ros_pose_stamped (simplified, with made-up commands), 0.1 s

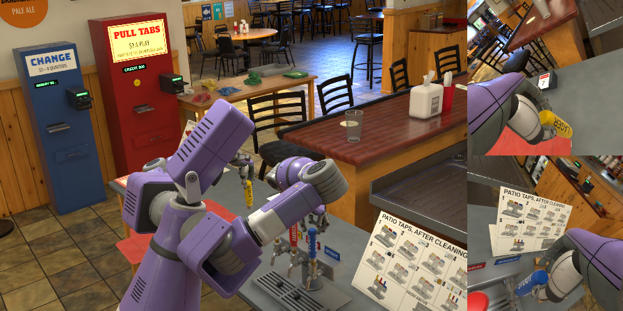R 460 -88 321, 0 2 -100, 67 -74 -2, 32, tips 17 19 125, 24 68 125, 6 65 125, -10 42 58. L 504 323 335, 0 -1 -100, -91 -42 1, 22, tips 15 -27 124, 23 -64 125, 6 -64 125, -10 -43 55. Base. Camera -504 -1070 1143, 52 77 -37, 80 -59 -8
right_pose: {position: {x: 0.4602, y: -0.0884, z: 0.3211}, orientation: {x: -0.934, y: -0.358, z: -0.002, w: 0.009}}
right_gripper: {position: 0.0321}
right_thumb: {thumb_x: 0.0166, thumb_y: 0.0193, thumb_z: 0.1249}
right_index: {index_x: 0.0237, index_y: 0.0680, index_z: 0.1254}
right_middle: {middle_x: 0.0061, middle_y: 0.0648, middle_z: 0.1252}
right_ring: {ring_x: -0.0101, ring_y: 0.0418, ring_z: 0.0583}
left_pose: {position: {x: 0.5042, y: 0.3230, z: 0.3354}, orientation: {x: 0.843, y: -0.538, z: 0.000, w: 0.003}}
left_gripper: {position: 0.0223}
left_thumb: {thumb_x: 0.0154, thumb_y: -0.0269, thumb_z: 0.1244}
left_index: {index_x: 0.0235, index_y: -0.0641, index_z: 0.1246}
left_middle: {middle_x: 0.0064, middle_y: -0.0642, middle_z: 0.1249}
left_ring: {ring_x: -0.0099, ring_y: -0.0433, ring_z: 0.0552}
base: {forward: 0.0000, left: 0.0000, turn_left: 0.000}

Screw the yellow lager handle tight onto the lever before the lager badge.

right_pose: {position: {x: 0.4601, y: -0.0884, z: 0.3431}, orientation: {x: -0.933, y: -0.359, z: -0.001, w: 0.009}}
right_gripper: {position: 0.0490}
right_thumb: {thumb_x: 0.0156, thumb_y: 0.0143, thumb_z: 0.1249}
right_index: {index_x: 0.0237, index_y: 0.0773, index_z: 0.1255}
right_middle: {middle_x: 0.0062, middle_y: 0.0780, middle_z: 0.1252}
right_ring: {ring_x: -0.0101, ring_y: 0.0408, ring_z: 0.0633}
left_pose: {position: {x: 0.5039, y: 0.3230, z: 0.3357}, orientation: {x: 0.843, y: -0.538, z: 0.000, w: 0.003}}
left_gripper: {position: 0.0071}
left_thumb: {thumb_x: 0.0172, thumb_y: -0.0475, thumb_z: 0.1182}
left_index: {index_x: 0.0217, index_y: -0.0536, index_z: 0.1210}
left_middle: {middle_x: 0.0060, middle_y: -0.0527, middle_z: 0.1201}
base: {forward: -0.0001, left: -0.0001, turn_left: 0.000}
